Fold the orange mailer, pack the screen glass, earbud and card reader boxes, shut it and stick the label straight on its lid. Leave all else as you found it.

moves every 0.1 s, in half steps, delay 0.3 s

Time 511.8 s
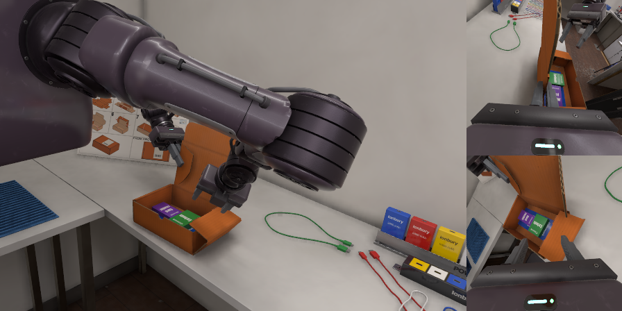C522 R500616456471574560590542492068e527533345 L476613507552555435435476428006e377547517

R529522500504532517500
R525524505505532515500e501508506
R523526509505532515500
R522526513504532517500
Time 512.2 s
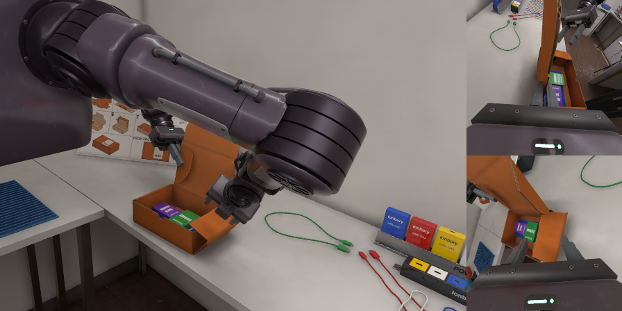C522 R506620454476569568581553474068e526532342 L476613507552555435435476428006e377547517

R518526510503530517500
R511514506502520509500
hold
hold
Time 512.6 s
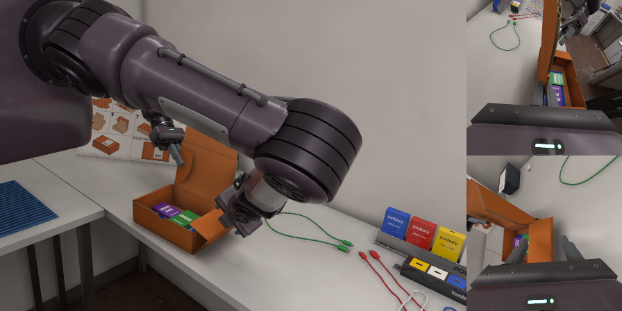C522 R512627457486564576562565457068e525536344 L476613507552555435435476428006e377547517

hold
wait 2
R496498501
hold
hold
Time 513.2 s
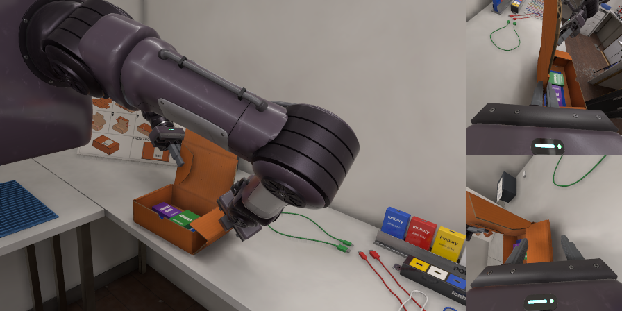C522 R513627457488563577560566455068e525537344 L476613507552555435435476428006e377547517

hold
R477508513500500500497
R455518527500502500500
R448520532498502498500
R453516529497500495500
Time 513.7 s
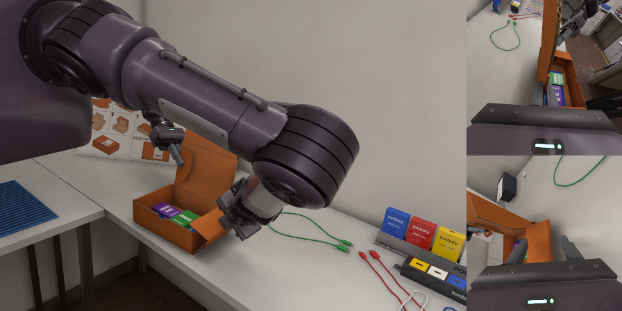C522 R513627458488563576560566455068e525537344 L476613507552555435435476428006e377547517

R467512520491500486500
R484510509483500476480
R493510503480500471500
R495508503480500471494e506514538
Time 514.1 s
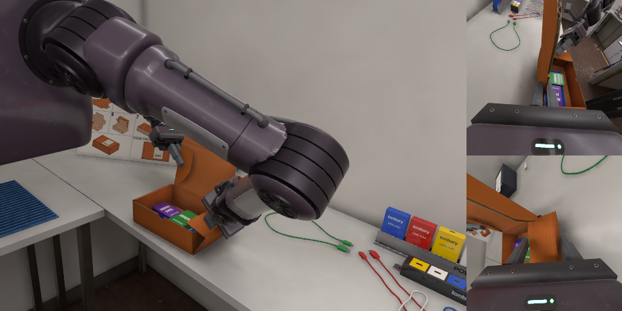C522 R503631464490564576561564454065e525544350 L476613507552555435435476428006e377547517

R496510501478500471500e507516544
R494512501478500471500e502522547
R493514503478500471500
R496516501477500473490
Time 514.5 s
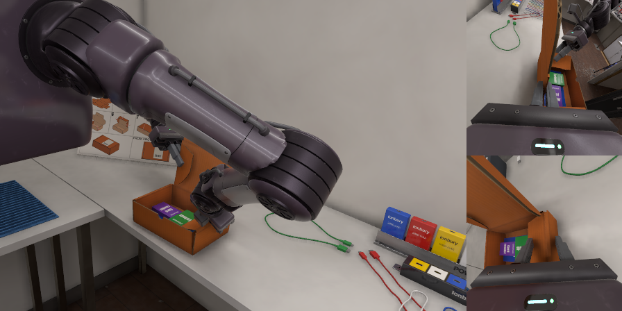C522 R501634466506577564573540445045e526548358 L476613507552555435435477428006e377547517

R500520498477500475500
R503524497476500480486
R505528495482500490500
R501528496488500497490
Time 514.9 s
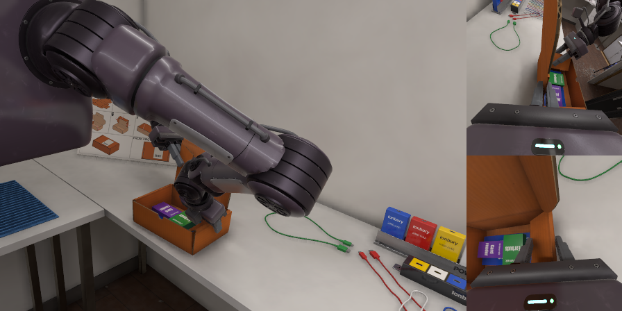C522 R500637466522583551579516440046e526553366 L476613507552555435435476428006e377547517

R504520493494500501480
R501508494500498502490
R503502495500498502493 L502500492
R506498493500500502487
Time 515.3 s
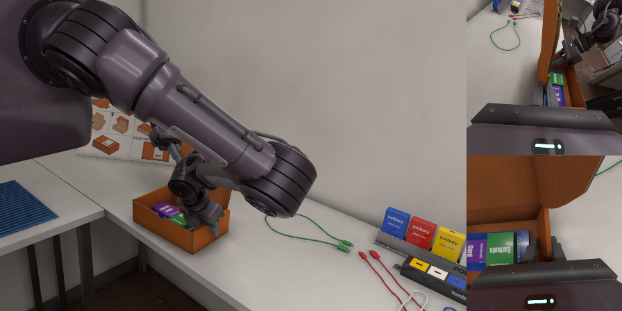C522 R501642466530587539579499439023e524558374 L476613507552555435435477428006e377547517

R506494493
R503492495
hold
hold
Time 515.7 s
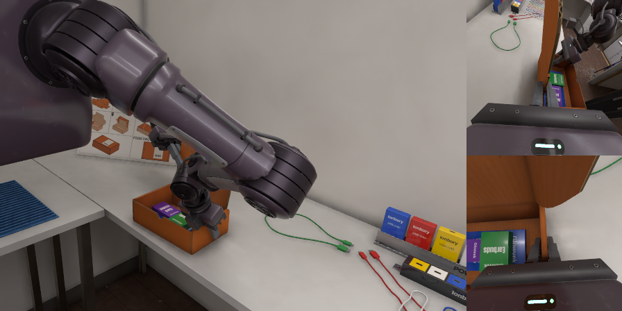C522 R502643464529587539580500440011e524557372 L476613507552555435435476428006e377547517

hold
hold
hold
hold
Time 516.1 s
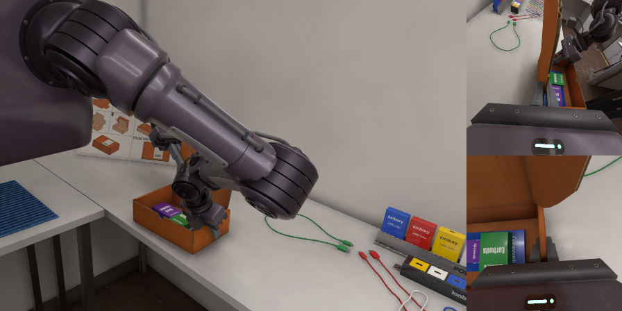C522 R503643464530588538580499440008e524557372 L476613507552555435435476428006e377547517

R498496500
R498494500
hold
hold
hold
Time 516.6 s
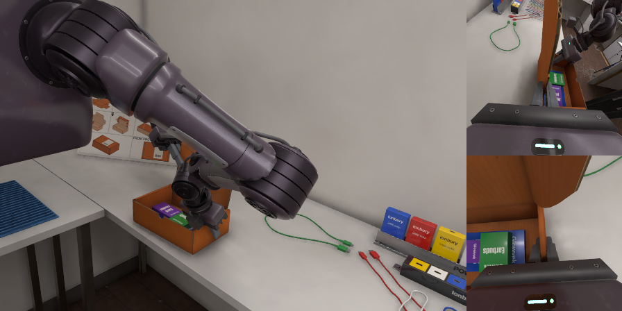C522 R503642464530588538580499439008e524558372 L476613507552555435435476428006e377547517

R496502499506500499509
R496506499509500496500
R498510498509500496500
R501514496510500494500 L498500498500500500500
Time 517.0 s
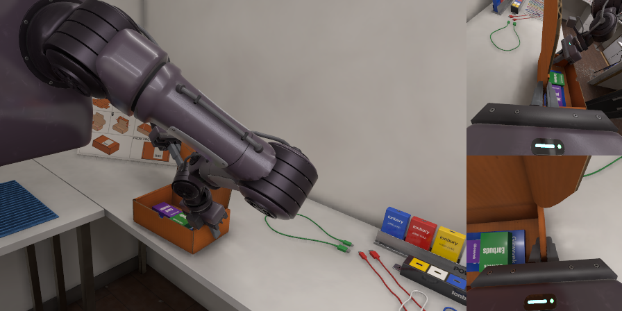C522 R503643464530587539579499439008e524557372 L476613507552555435435476428006e377547517

R501520496
R499522496500500498500
R499526496
R499530494
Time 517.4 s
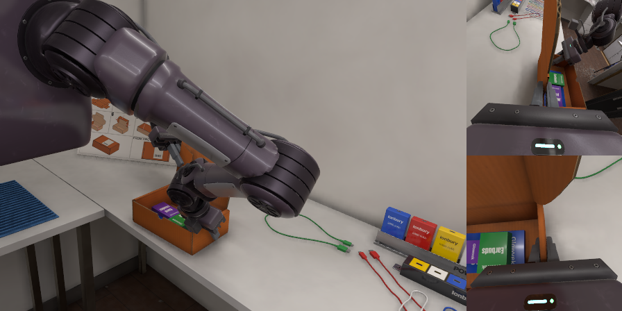C522 R503644464533584543579500439009e525556371 L476613507552555435435477428006e377547517

R501532496
R501534496502498498490
R501534496
Re501498515
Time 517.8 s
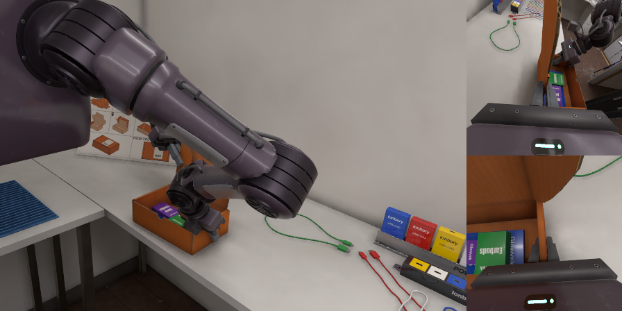C522 R503645464533585542579500439010e524557372 L476613507552555435435477428006e378547517

hold
hold
hold
hold
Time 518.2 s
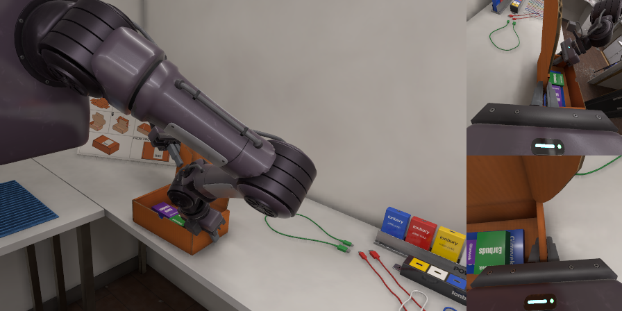C522 R502645464532585542579500439009e524557373 L476613507552555435435476428006e378547517

hold
R501532496503498497510
R501532496505498497505
hold
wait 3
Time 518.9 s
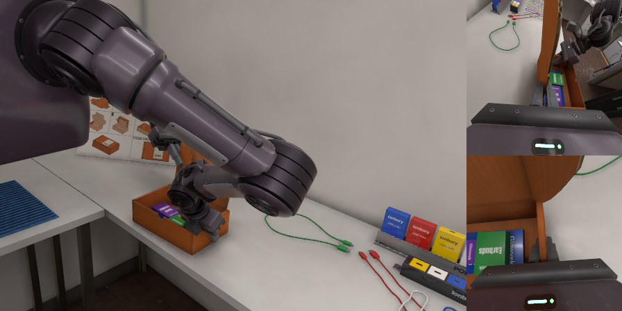C522 R502645464531585542579501439019e524557372 L476613507552555435435476428006e378547517

hold
hold
R504530499506498491500
R508526502511500486500
R508526502511500486500
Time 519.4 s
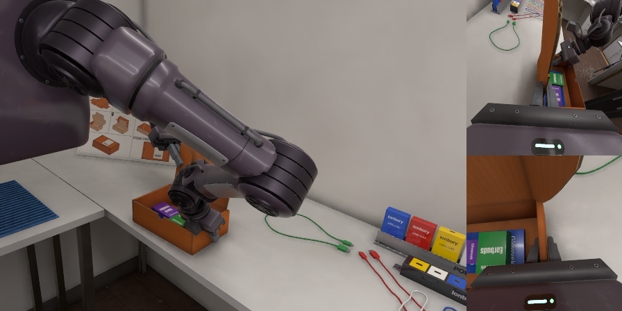C522 R502645464531585543579502439014e524557372 L476613507552555435435476428006e378547517

R506528499
R507530497504500491486
R505532497
hold
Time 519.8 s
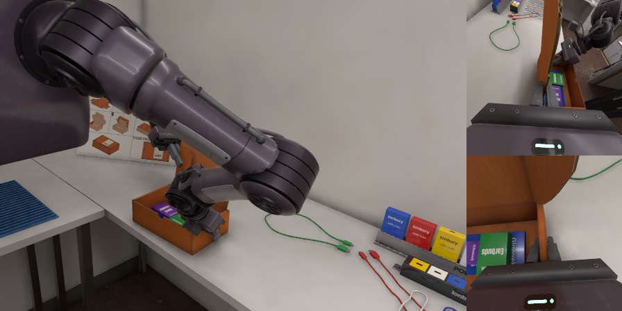C522 R503644465534582546579502439014e525556372 L476613507552555435435476428006e378547517

hold
R505532497
hold
hold
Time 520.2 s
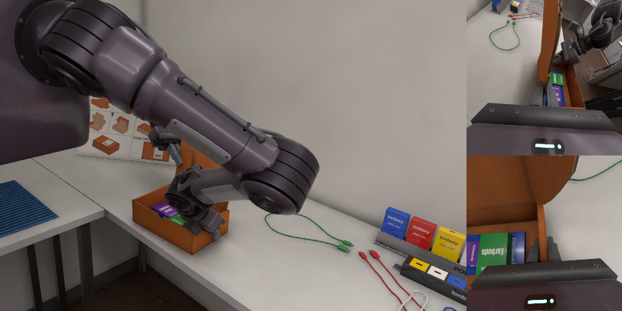C522 R503644465534582546579501439013e525555372 L476613507552555435435476428006e378547517

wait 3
R500516498503498495521
R499500496501498496525
R495484493500500500500
R492468490500500502500
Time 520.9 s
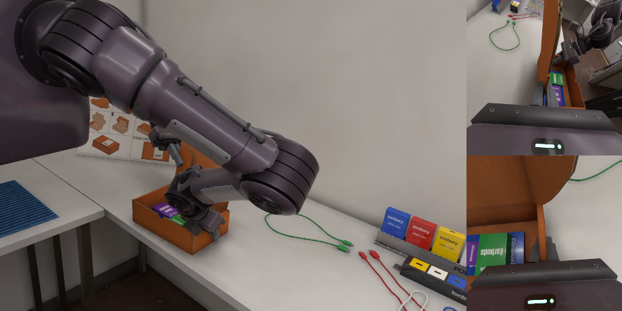C522 R503644465535582546579501439009e525556372 L476613507552555435435476428006e378547517

R491470492
L497498495500500500500
hold
hold
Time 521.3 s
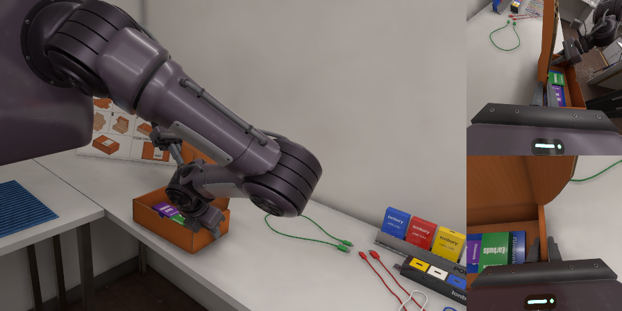C522 R502641464534583544579500439023e525556370 L477613507552555435435476428006e378547517

L498500498
hold
hold
hold
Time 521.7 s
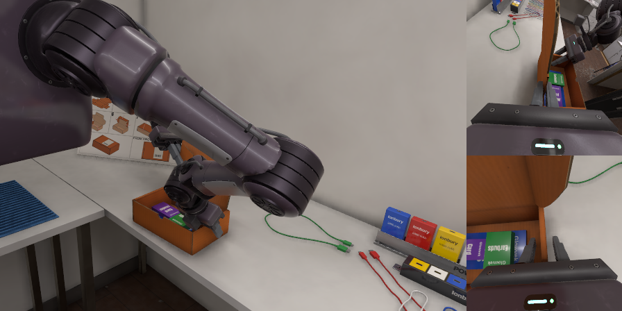C522 R502640463534583545579500439034e525555369 L476613507552555435435476428006e378547517

hold
R500502498
hold
hold
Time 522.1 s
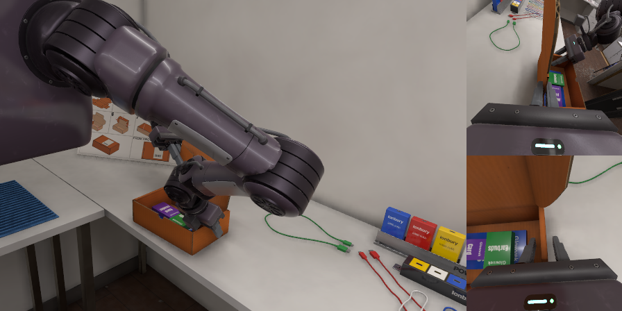C522 R502640463534583545579500439034e525555369 L476613507552555435435476428006e378547517

hold
R490456490e504492491
R477416485500500500466e502494480
R460416496500500502500e489520496
R444436514499500506500e472554525
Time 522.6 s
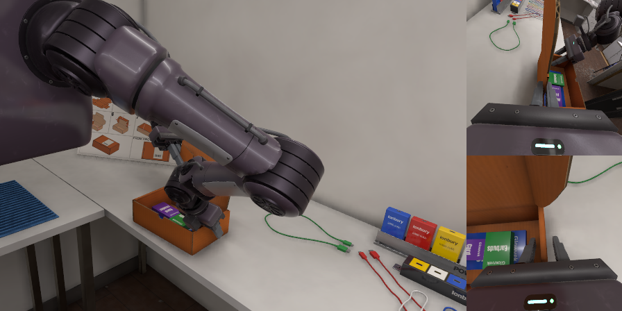C522 R502639463534583544579500439034e526554368 L476613507552555435435476428006e378547517

R430466538500500508500e456572554
R420496557500502508500e445576574
R415508563501502506500
R413508563501500506500
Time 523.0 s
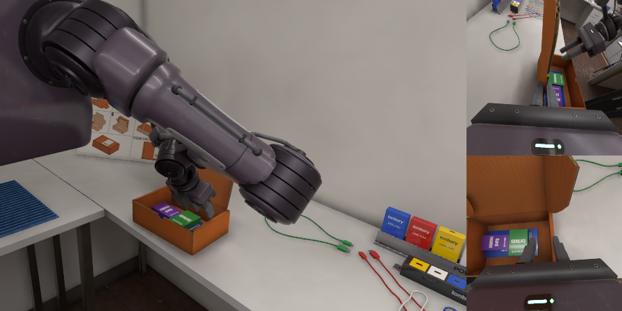C522 R494624463532584545580502440029e523558369 L476613507552555435435476428006e378547517

R413508561502500509500
R413508561502500509500
R415508563503500507500e453512578
R422506559503500507500e460502573
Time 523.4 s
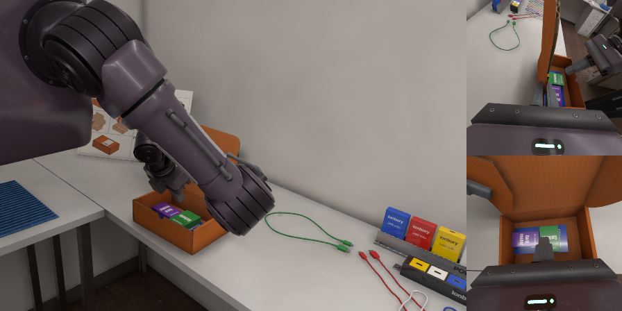C522 R476624477527585545579507439000e510573385 L476613507552555434435476428006e378547517

R454502535e476498544
Re493498513
R501498496
R501498494500498502500
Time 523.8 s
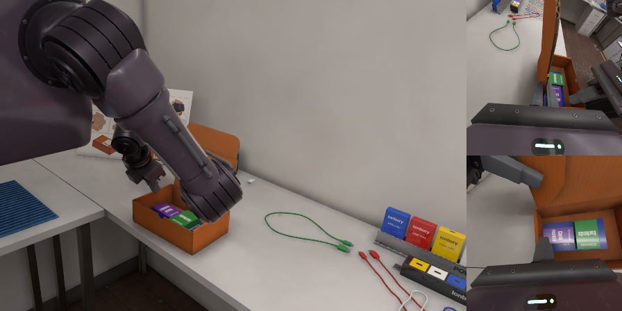C522 R457626492522586546578513439000e499577401 L476613507552555434435476428006e378547517

hold
hold
R500506498502500500500
R502514498
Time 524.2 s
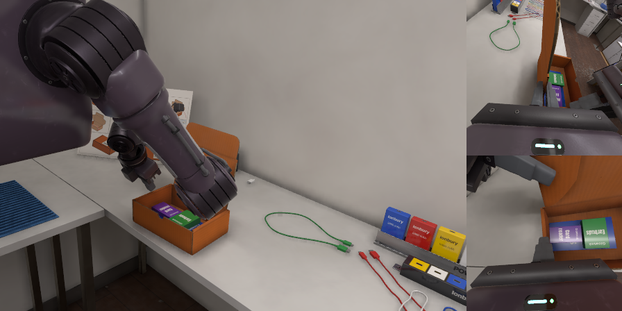C522 R456626493521586546579513440000e497578402 L476613507552555435435476428006e378547517

R505516497
R503516497
R503522497500500500500
R503528495
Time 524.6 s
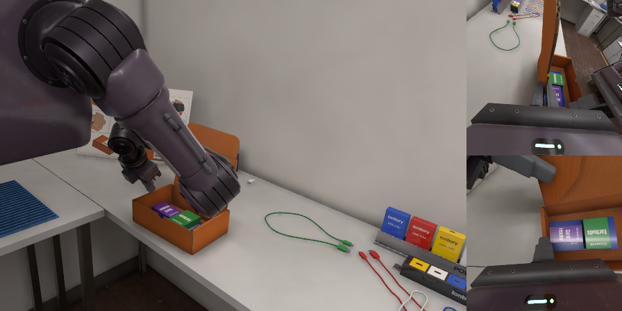C522 R456628493521586547579514440000e499576403 L476613507552555434435476428006e378547517

hold
hold
hold
R503512497
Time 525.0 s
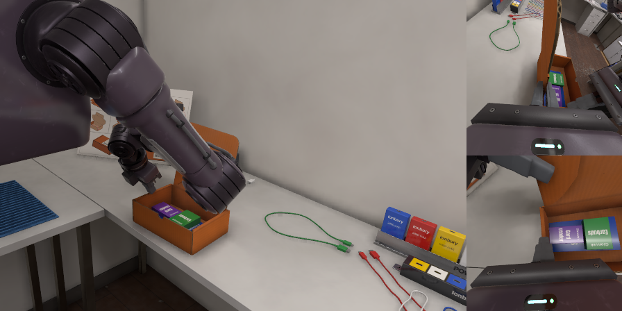C522 R456629493521585549578515440000e501574403 L476613507552555435435476428006e378547517

R501498496e489506502
R503482495
R506470493
R504476493
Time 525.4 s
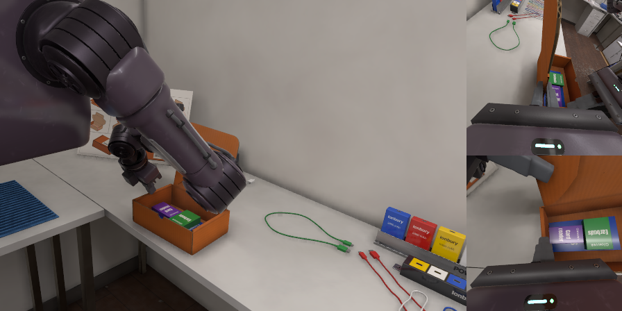C522 R456629493521585548578515440000e501575403 L476613507552555434435476428006e378547517

hold
R501498496
hold
hold
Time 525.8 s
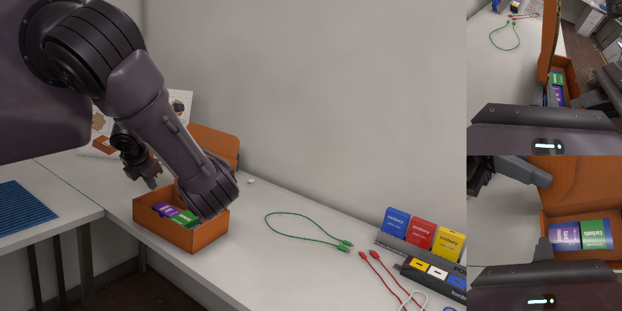C522 R457625492521586547579514440000e498578401 L476613507552555434435476428006e378547517

hold
hold
R501498496
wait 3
R535496473497500495500
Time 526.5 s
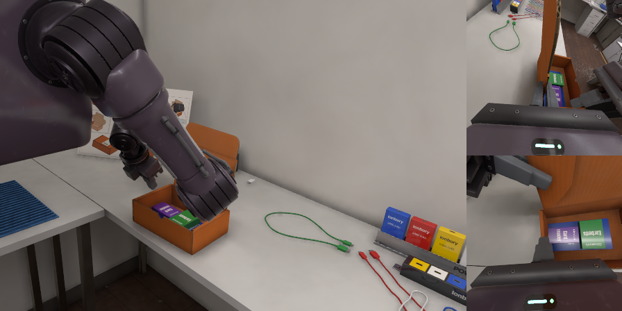C522 R457624492521586547579514440000e498578401 L476613507552555434435476428006e378547517

R567492447492500490500
R575492436492500488500
R575492438492500488500
R575494438490500488500
R575498438490500488500e490512430
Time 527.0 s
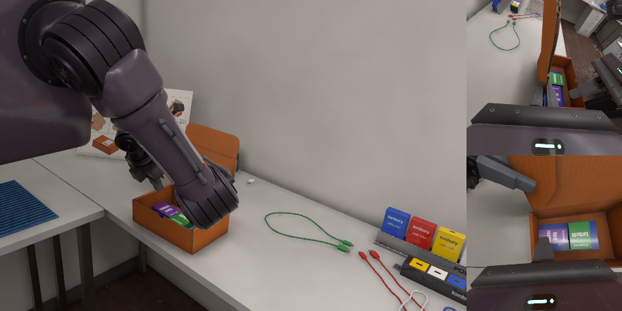C522 R464624487524586544579509439000e498580394 L476613507552555434435476428006e378547517

R576502441490502488500e510498435
R576508441490502488500e532482448
R575516445492500488500e557460461
R570522452492500490500e570448468
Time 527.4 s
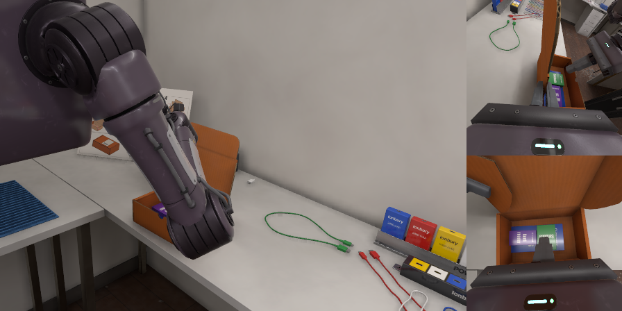C522 R483623471533587538579497439000e498583375 L476613507552555434435476428006e378547517

R543522470495500493500e554454485
R515518489498500498500e535468501
R501516496
R498516498
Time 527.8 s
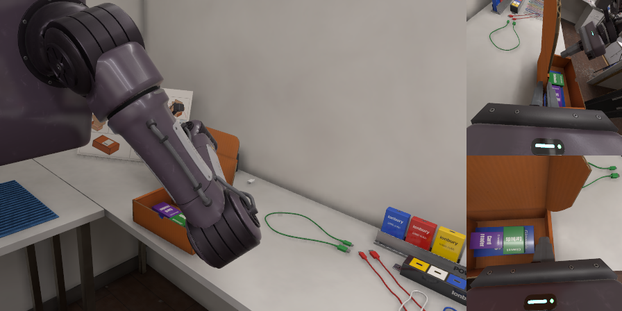C522 R497626461539586533579487440000e508575368 L476613507552555434435476428006e378547517

R498520498
R501526496
hold
hold
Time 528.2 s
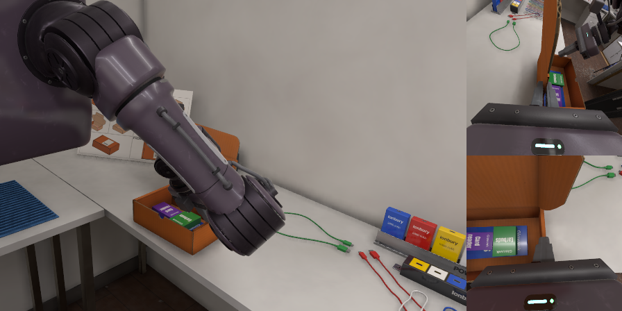C522 R499628460541585533578486439000e514569368 L476613507552555435435476428006e378547517

hold
L500500500500500500511
hold
hold
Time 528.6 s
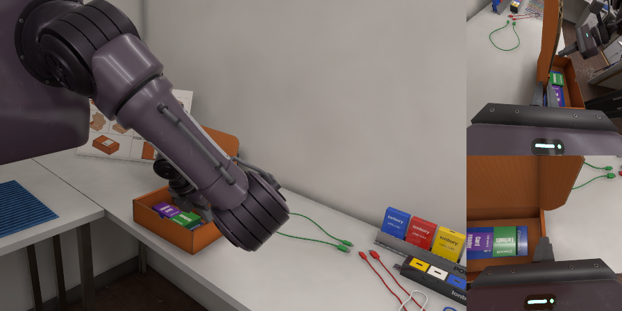C522 R499629460541585534578486439000e515568368 L476613507552555435435476428006e378547517

hold
hold
hold
L509494498
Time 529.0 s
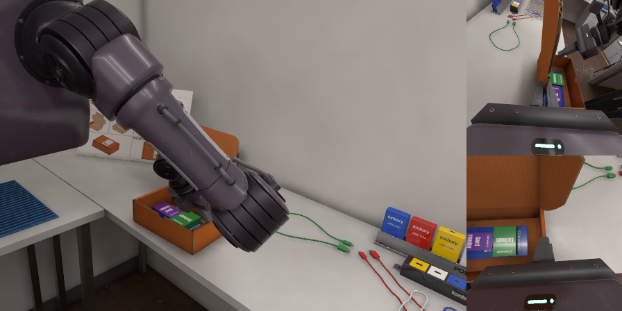C522 R499629460541585534578486439000e515568368 L476613506552555435435477428008e378547517

L518482494503498497500
L518480492506496493484
L510488494
hold
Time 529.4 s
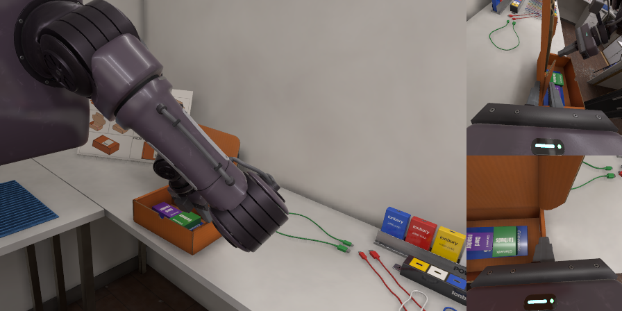C522 R499629460541585533578486439000e515568368 L476612506552555435435477428017e378547517

L504498501
hold
hold
R501518496
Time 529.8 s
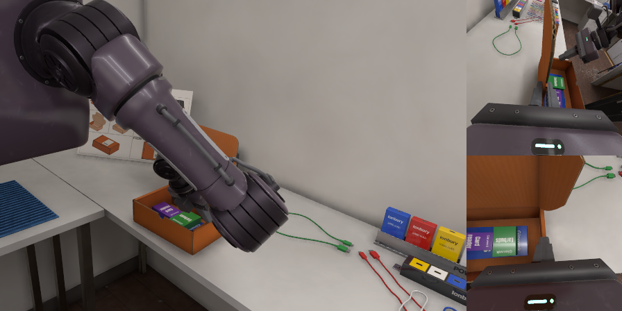C522 R499629460541585534578486439000e515568368 L478610505554555437435480427007e376547517

R500506498
R496490501495494503500
R487472503497482503500
R481464504498472502500
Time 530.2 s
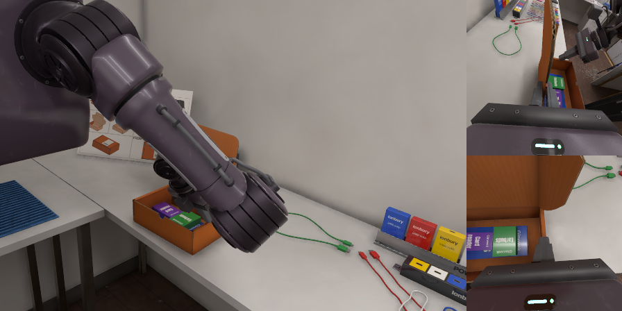C522 R499629460541585533578486439000e515569368 L478610505554555437435480427007e376547517

R478472506496468501500
R478484509495466503500e520482510
R481488512495464503500
R483492513495462503540
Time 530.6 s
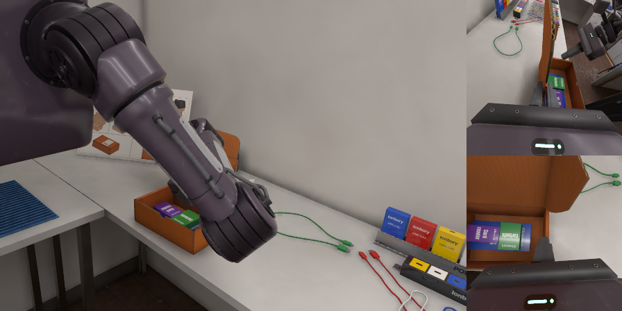C522 R497624461535587536586486450000e511573367 L479610506555555437435480426007e375547517

R483494515495464503540
R481496514495464503540
R479498514495464503540
R481498514495464503540
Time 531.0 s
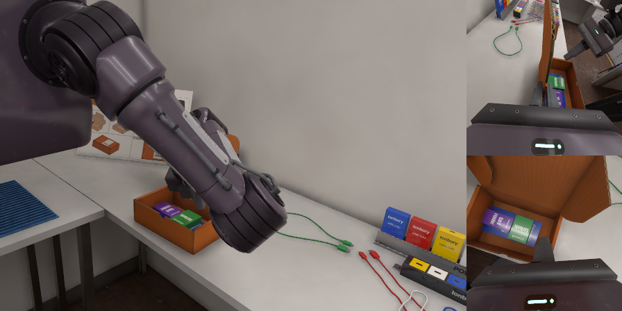C522 R493621464522589540596487476000e515569369 L479610506555555437435480426007e375547517

R480498516495464503540
R480496516495464503540
R481496514495464503540
R483498515495464503540
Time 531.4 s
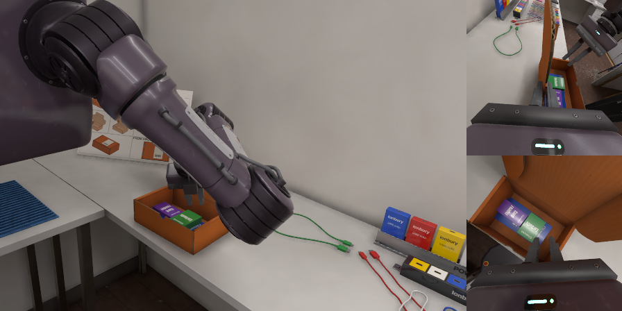C522 R489621467509591541599488504026e517567371 L479610506555555437435480426007e375547517

R481500514495464505527e513484535
R481502514495464503500e518476539
R483504515495464503500e516472540
R483508515495464503500e512476539
